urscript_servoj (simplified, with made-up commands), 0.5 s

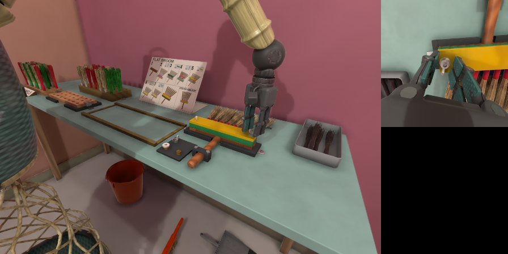R joints 134 2 -27 101 29 -39 146, 717 -473 84, 1 0 -100, 17 99 0, 33. Torso joints 620. Base. Camera 175 -690 355, 65 62 -45, 70 -72 2
servoj([2.3433, 0.0370, -0.4708, 1.7649, 0.5011, -0.6829, 2.5503])
rq_move(180)
set_torso([0.620])
set_base([0.000, 0.000, 0.0000])

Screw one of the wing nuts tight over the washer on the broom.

servoj([2.3682, 0.0971, -0.4095, 1.7638, 0.3532, -0.6522, 2.2545])
rq_move(141)
set_base([0.000, 0.000, -0.0003])
